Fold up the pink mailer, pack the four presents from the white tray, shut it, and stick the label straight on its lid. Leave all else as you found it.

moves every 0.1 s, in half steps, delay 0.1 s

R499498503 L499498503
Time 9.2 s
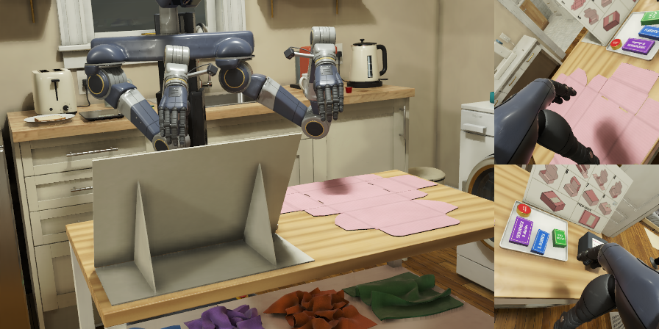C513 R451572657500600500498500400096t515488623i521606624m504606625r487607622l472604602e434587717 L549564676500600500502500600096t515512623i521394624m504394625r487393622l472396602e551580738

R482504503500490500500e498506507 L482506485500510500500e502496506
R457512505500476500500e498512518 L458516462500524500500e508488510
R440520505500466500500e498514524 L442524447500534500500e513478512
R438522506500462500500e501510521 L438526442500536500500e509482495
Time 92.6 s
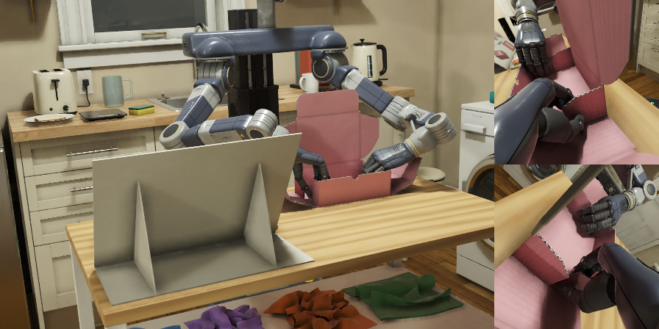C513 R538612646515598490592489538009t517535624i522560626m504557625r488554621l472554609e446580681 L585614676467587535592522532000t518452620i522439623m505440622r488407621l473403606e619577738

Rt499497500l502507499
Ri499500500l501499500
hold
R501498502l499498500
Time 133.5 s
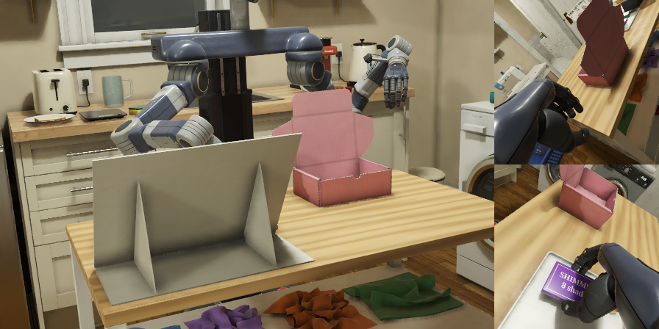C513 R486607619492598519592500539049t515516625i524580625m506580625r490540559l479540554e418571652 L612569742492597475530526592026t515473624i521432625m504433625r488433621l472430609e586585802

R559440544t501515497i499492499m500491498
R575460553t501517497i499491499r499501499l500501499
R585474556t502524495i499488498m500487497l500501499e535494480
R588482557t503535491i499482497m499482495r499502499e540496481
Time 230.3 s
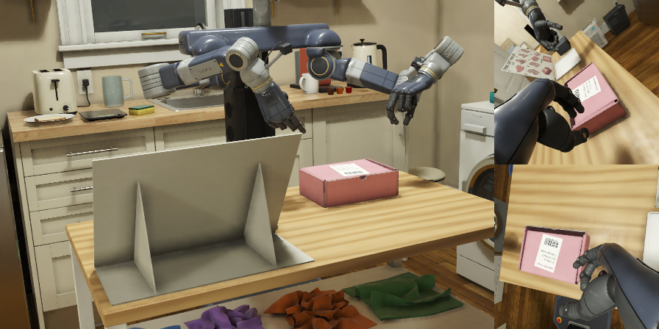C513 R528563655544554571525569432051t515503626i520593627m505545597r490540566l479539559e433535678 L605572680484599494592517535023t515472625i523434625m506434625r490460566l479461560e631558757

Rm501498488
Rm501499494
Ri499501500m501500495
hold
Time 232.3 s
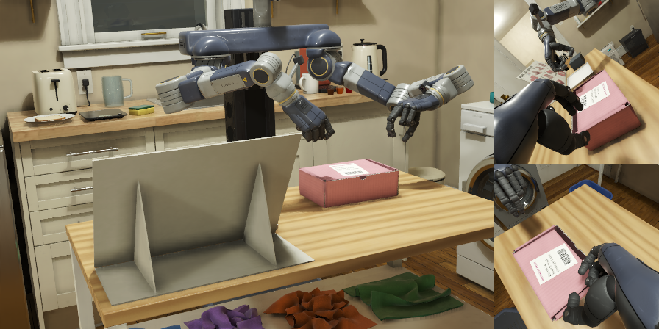C513 R541576651512583554581524446016t517525605i517568606m506543573r490540565l479539559e447546673 L602583674459590485584544532033t515477625i523430625m506429625r490460566l479461560e625570756

R519516499480472493500 L497514493497500510500
R519516499480474493500 L496514495497500510500
R519516499479474491500e516510498 L496514495495500510500
R519516499478472491500e518508497 L495514493495500510500
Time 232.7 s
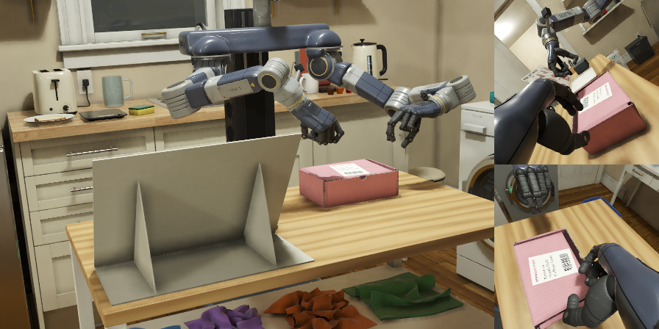C513 R545580650507589545591513460022t516521606i516573608m506543574r490540566l478539560e450548673 L601586672453587483581550531033t515477625i523430625m506429625r490460566l479461560e624572755

R519516499478472493500e522508496 L495514493495500508500
R516518498480472493500 L496516495497500510500
R516516498479472491500 L495514493497500510500
R517516500478472491500 L495514493495500510500
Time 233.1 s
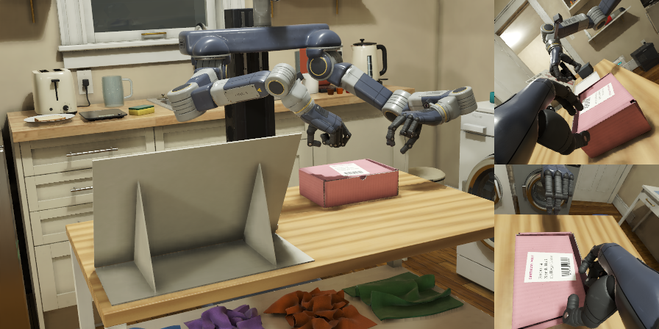C513 R550584649505595529598501482022t516521606i516573608m506543574r490540566l478539560e455551672 L601589670446582480576557529033t515477625i523430625m506429625r490460566l479461560e621574754

R517516500478472493500 L495514493495500510500
R517516500480472493500 L496514495495500510500
R517516500479474491500 L496514495495500510500
R517516500479474491500 L495514493497500510500
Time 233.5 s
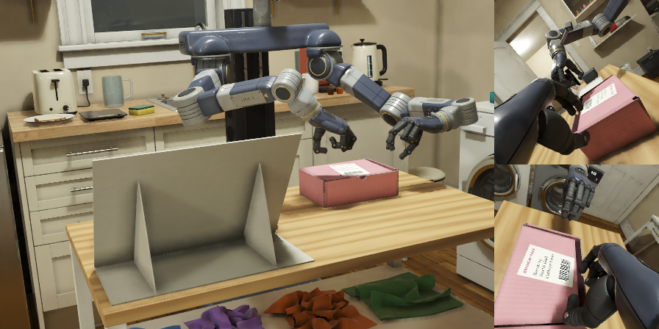C513 R553588648505598517600495501022t516521606i516573608m506543574r490540566l478539560e458554672 L600592668440577478572564527033t515477625i523430625m506429625r490460566l479461560e620576752

R517516500478472491500e519506499 L495514493497500510500
R516520498478472493500 L493516494495500510500
R517530500480472493500 L491524493495500510500
R515538501483476494500 L488532492496500508500
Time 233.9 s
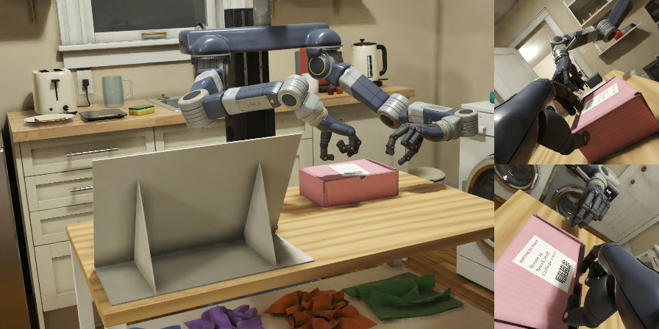C513 R558592647509600502597491523022t516521606i516573608m506543574r490540566l478539560e461556672 L599596666434571476567570525033t515477625i523430625m506429625r490460566l479461560e617576750

R511546502490486495500 L485540495
R508546504 L486540497
R503534503 L491528499
R499520503 L496516501
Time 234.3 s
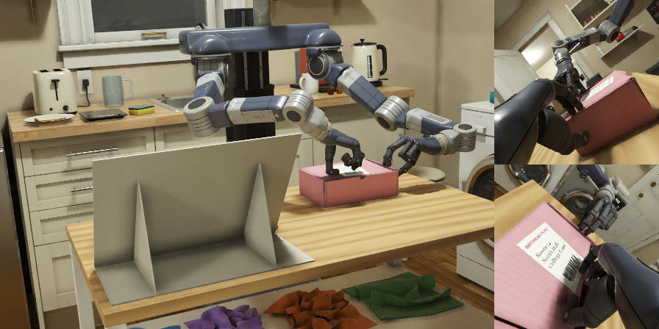C513 R560602647512599497594489532022t516521606i516573608m506543574r490540566l478539560e464562674 L597603664432569475564573524034t515477625i523429625m506428625r490460566l479461560e614578747

R498510501 Li500501500m500502501
R498508501500500500500
Rt501499501 Lm501504501
Li500503500
R501506502502500506500t501499502 Lm500505500
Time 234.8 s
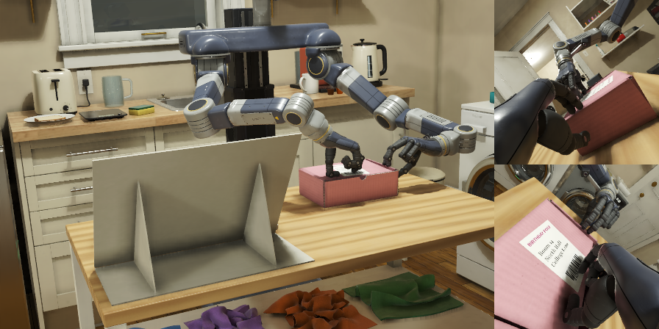C513 R560603647512599496594490532021t516522605i516573608m506543574r490540566l478539560e464563674 L597603665432568474564573524036t515477625i524427625m506426625r490460566l479461560e614577746

R505508502506500517500 Li500504500m500505500
R510508503507502523500t501499502e543464488 Lm500505500
R510506505e529478493 Lm500505500
R508506505501500504500t501499501 Li500504499m500505500
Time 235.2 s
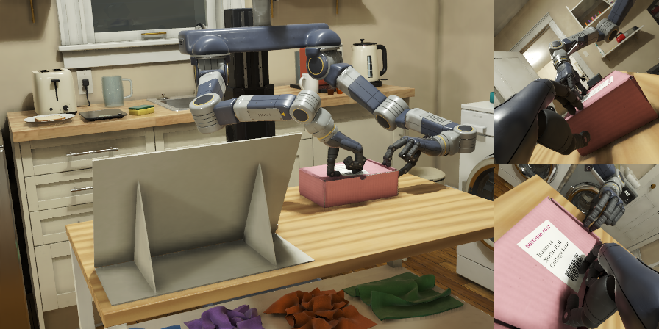C513 R561603647502600499595499532022t516521606i517571607m506543574r490540566l478539560e469558673 L597603665432568474564573524035t515477625i524428626m507427625r490460566l479461560e614577746

R508506505 Lm500506500
R508506505i500503502
R511506507t501500501
R511506507i499504502
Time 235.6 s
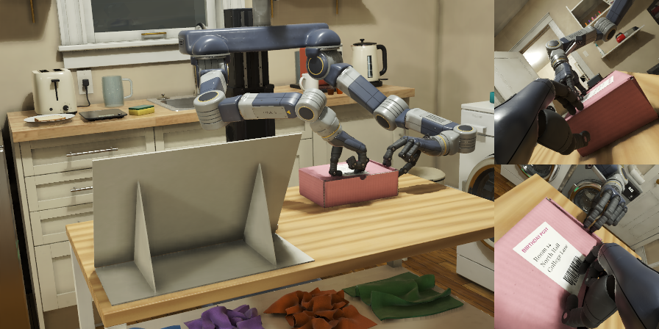C513 R563603648500600499595500532022t517520607i517571607m506543574r490540566l478539560e472557673 L597603664432568474564573524034t515477625i524429625m507428625r490460566l479461560e614577746

R511506507 Lm499506500
R511508507t500501500
Rt500502500
Rt499503499i499503501
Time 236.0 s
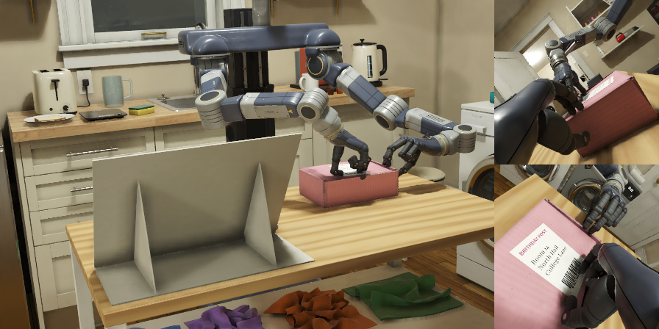C513 R564603648500600499595500532024t517519608i517572607m506543574r490540566l478539560e473557673 L596603664432568474564573524033t515477625i524430625m506429625r490460566l479461560e614577746

Rt499504499
Rt499502499i499502501
R509508507t499504499i500497500m500500499r500500499l501500499 Li499502500
R514506508t500508498i501494499m500500497r500500497l501500497
R517506511t500511497i502491497
R521506511t500510497i501495498m500500497r500500497l501500497 Lm500504500
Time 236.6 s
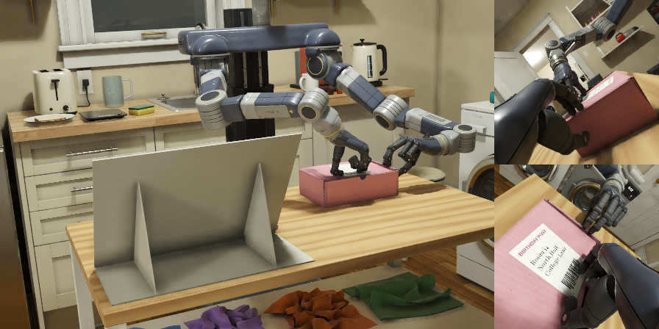C513 R564603648500600499595501531024t517518607i517570607m506544573r490540565l479539559e473557673 L596603665432568474564573524033t515477625i523430625m506429625r490460566l479461560e614577746

R522506513t499504500i499506502m500500503r500500502l500500502
Rt499504500r500500502l500500502 L494518500
Rm500500503 Li500499501
Rt499505499r500500501l500500501 Lm501500502
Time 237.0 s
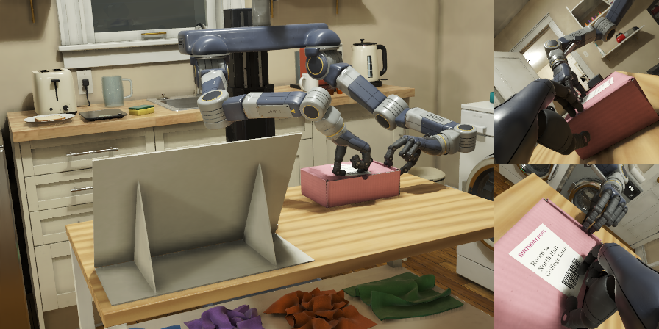C513 R565603648499600499595501531024t517518608i517570607m506543574r490540565l479539558e474557673 L597603665432568474564573524031t515477625i523432625m506432624r490460566l479461560e614577746

Rt500506498r500500501 Li501498501
Ri499502500 Li501498500m501499502
R507504508t500507498i499502501 Li501498500m500499502
R495496504t500507497i499503501 L492512501m500499502
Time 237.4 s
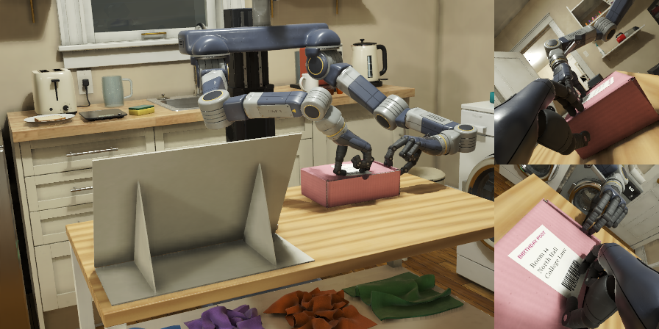C513 R566603649499600499595501531024t516518607i517571607m506543574r490540566l479539559e475557673 L597603665432568474564573524032t515477625i524430625m507431624r490460566l479461560e614577746

R485480499t500508497 L495500504i500498500m500499502
R477452496t501507497e480476493 L503472507504500494500m500499502e516496513
R463434497501500497500e469470492 L507446512505500490500e526490522
R438438500502500495500e449482496 L508434522506500481500m500499500e530486527
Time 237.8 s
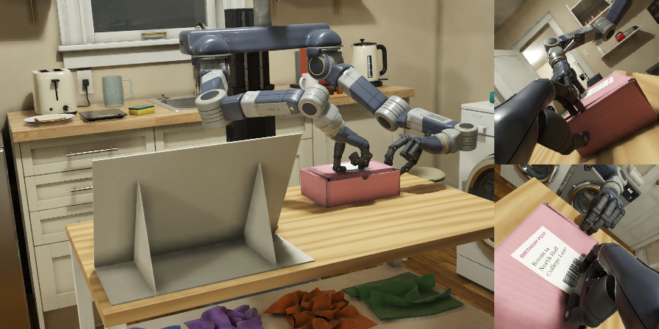C513 R564599648500600500595500532020t515524606i516574608m506543574r490540566l479539559e472555672 L598601665433570475565572525033t515477625i524428625m507429626r490460566l479461560e615578748

R424448503504498492500t501498501i500499500 L506440528510500475500i500501500m500500499e530482527
R417454501504498492500t500496502i500498500 L504446528512500470500
R417458501504498492500t500495502 L506450528512500470500
R417460501504498492500 L506452528510500471500
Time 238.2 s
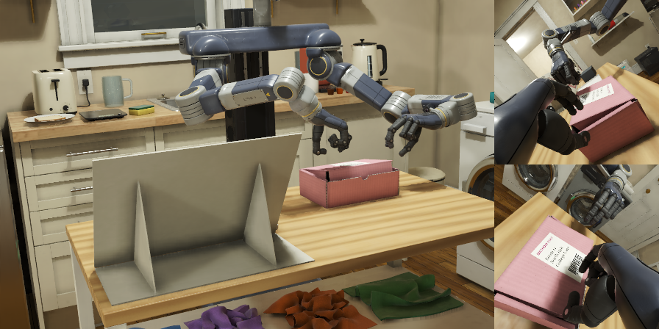C513 R549587648505600501594495533019t517524605i516574608m506543574r490540566l479539559e457553672 L600589670446582480577557529033t515477625i524429625m507429626r490460566l479461560e622574754

R417460501505498492500e438500517 L504452528510500471500
R417460501504498492500e442496517 L505452530512500470500
R417458501504498492500e448500520 L505452530512500470500
R417460501504498492500e450498521 L506452528512500470500
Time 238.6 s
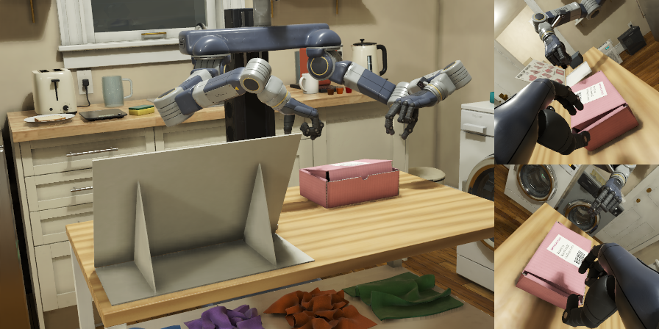C513 R531578647512599504593488534022t517521606i517573608m506543574r490540566l479539559e442554676 L602579676466593488587536533033t515477625i524429625m507429626r490460566l479461560e627567757

R430466503504498494500 L504460522510500475500
R463482503 L500478513505500485500
hold
R503500501
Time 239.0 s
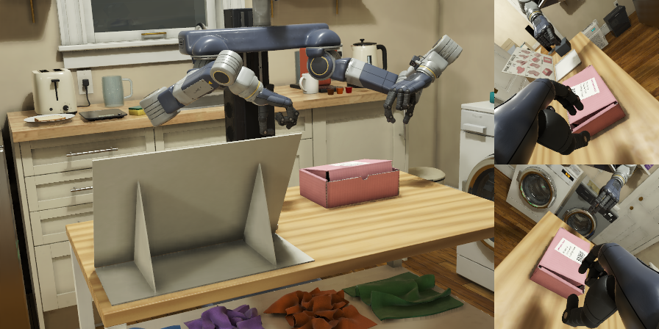C513 R517571648516598506592483534022t517521606i517572608m506543574r490540566l479539559e434554680 L604571681484599494592517536033t515477625i524429625m507429626r490460566l479461560e631558758

R503500501500500500500
hold
hold
hold
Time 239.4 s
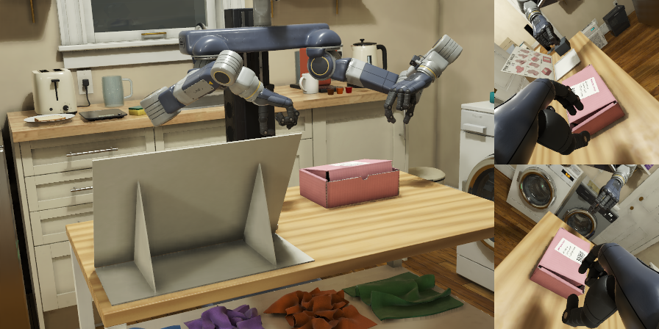C513 R518571647516599506592483534022t517521606i517573608m506543574r490540566l479539559e434554680 L604571681484599495592517536033t515477625i524429625m507429626r490460566l479461560e631558758

L498498501
hold
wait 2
R499498503 L466514477500500496500t500495500i500505500m500505500
L432530449503500490500e479496455
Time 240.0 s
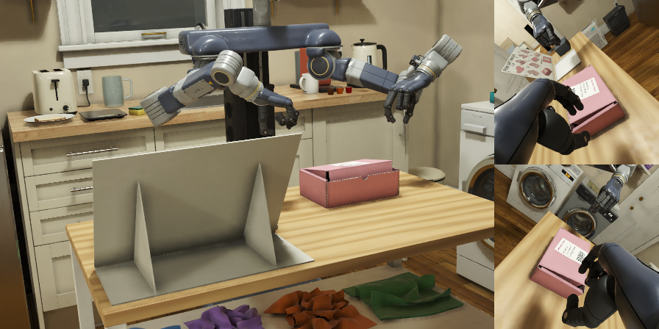C513 R518571647516599506592483534022t517521606i517572608m506543574r490540566l479539559e434554680 L604571681484599495592517536033t515477625i524429625m507429626r490460566l479461560e631558757

L416536435505500490500t500498499i499500500m500501499e470494443
L417534437503498490500t501490498i499504499m499505498r500500499l500500499e467492440
L417534439503498490500t500499500i500501500m500501500r501500500l501500500
L420534440502498489500
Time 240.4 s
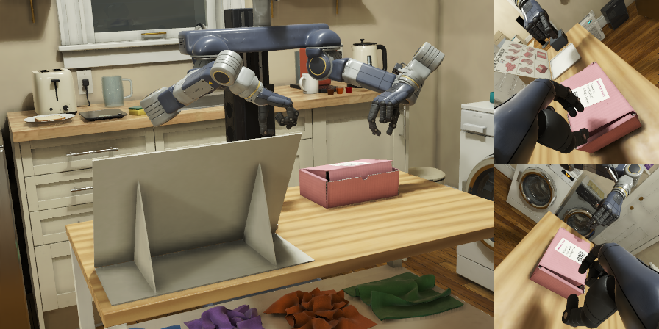C513 R518571647516599506592483534022t517521606i517572608m506543574r490540566l479539559e434554680 L588578668490600498593510536024t515472624i523433625m506433625r490460566l479461560e625557746

L422536440502498489500r500500501
L428538444503498490500
L450544463500498494500e463500465
L475548484
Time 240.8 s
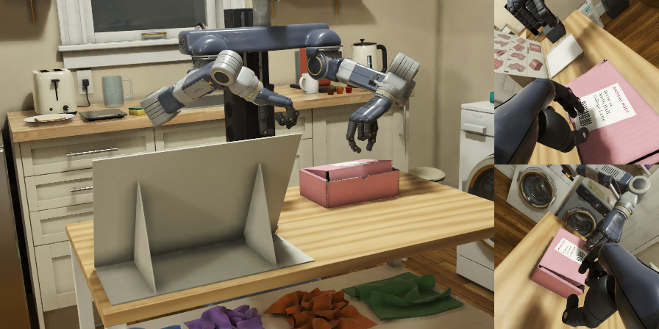C513 R517571647516599506592483534022t517521606i517572608m506543574r490540566l479539559e434554680 L570587653499600501593501537023t515472624i524434625m507434625r490460566l479461560e613556732

L492550496
L499546503500500500500
L501536504
L501524502
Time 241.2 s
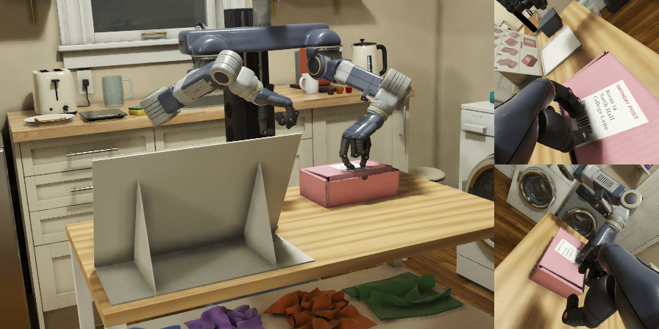C513 R518571648516599506592483534022t517521606i517572608m506543574r490540566l479539559e434554680 L568597652500600501593500538023t515472624i524434625m507435625r490460566l479461560e611560732

hold
hold
L503510503
hold
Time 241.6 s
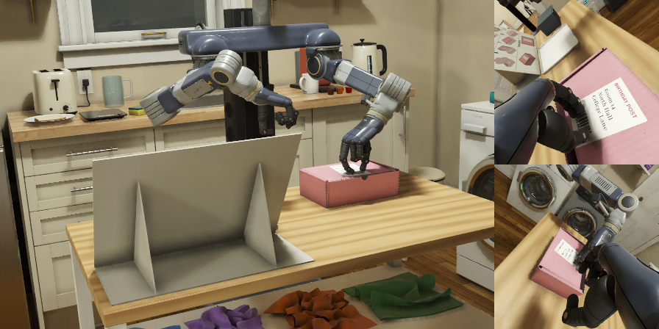C513 R517571648516598506592483534022t517521606i517572608m506543574r490540566l479539559e434554680 L568599652500600500593500538023t515472624i524434625m507434625r490460566l479461560e611561732

L503506503
L503484503
L504458505
L520438518497500503500e522476509
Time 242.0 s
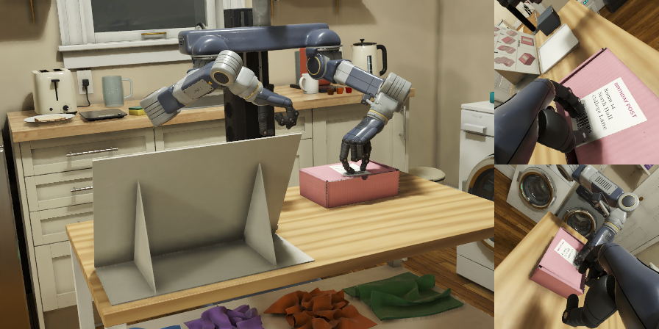C513 R517571647516598506592483534022t517521606i517572608m506543574r490540566l479539559e434554680 L568598652500600501593500538023t515472624i524434625m507434625r490460566l479461560e611560732

L539436535498500505500e535480525
L557448549498500507500e541496540
L568458556497500510500e544502548
L574464560497500510500
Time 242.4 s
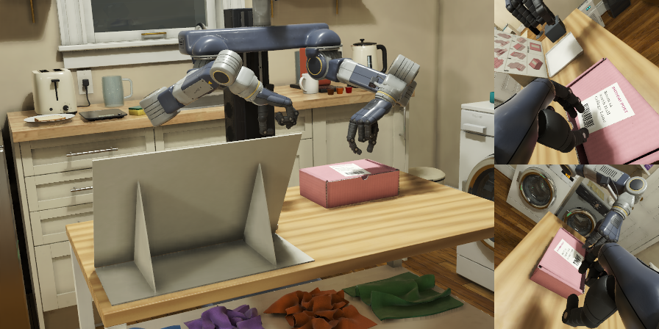C513 R517571648516598506592483534022t517521606i517572608m506543574r490540566l479539559e434554680 L578584660496600499592504538023t515472624i524434625m507434625r490460566l479461560e621557740

L574462560497500510500
L574462560497500510500
L572464561497500510500e530500553
L572464561497500510500e528496551
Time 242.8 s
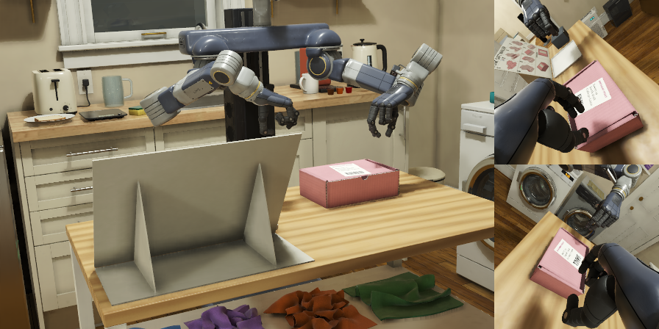C513 R518571647516598506592483534022t517521606i517572608m506543574r490540566l479539559e434554680 L592577671490599496592511538023t515472624i524434625m507434625r490460566l479461560e627559750

L568466556496500508500e522496543
L541480536
L513492512501500502500
L498498501
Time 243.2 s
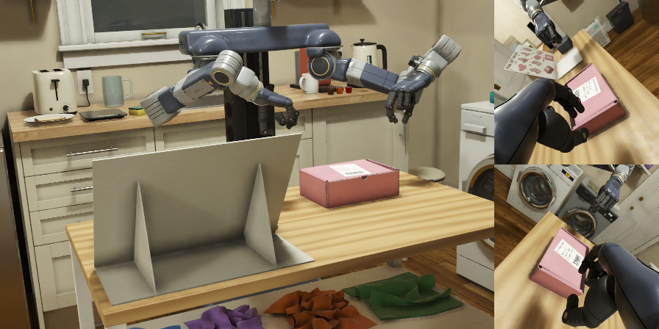C513 R518571648516599506592483534022t517521606i517572608m506543574r490540566l479539559e434554680 L605571682484598493591517538023t515472624i524434625m507434625r490460566l479461560e631559759

hold
hold
hold
L501500502
hold
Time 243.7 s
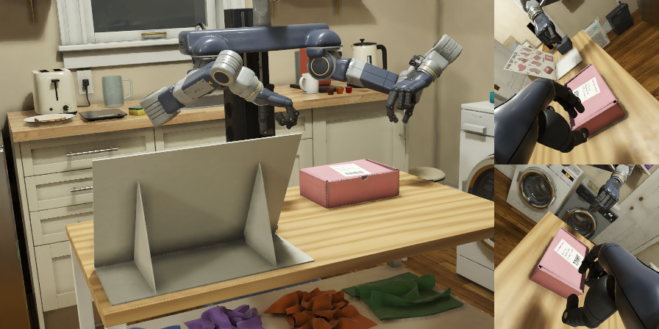C513 R518571648516599506592483534022t517521606i517573608m506543574r490540566l479539559e434554680 L605571681484598494591517538023t515472624i524434625m507434625r490460566l479461560e631559759

hold
hold
hold
hold
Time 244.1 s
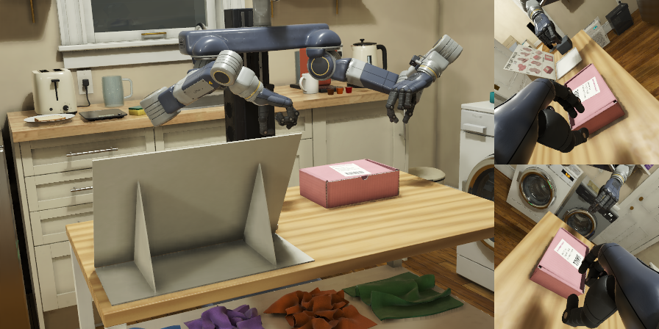C513 R518571647516599506592483534022t517521606i517572608m506543574r490540566l479539559e434554680 L605571681484598494591517538023t515472624i524434625m507434625r490460566l479461560e631559759

hold
hold
hold
hold
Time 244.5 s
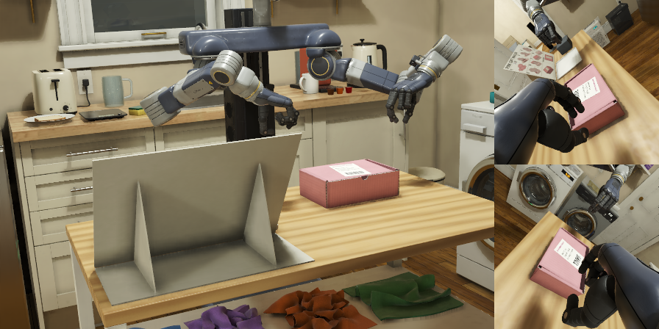C513 R518571648516599506592483534022t517521606i517572608m506543574r490540566l479539559e434554680 L605571681484598494591517538023t515472624i524434625m507434625r490460566l479461560e631559759

done
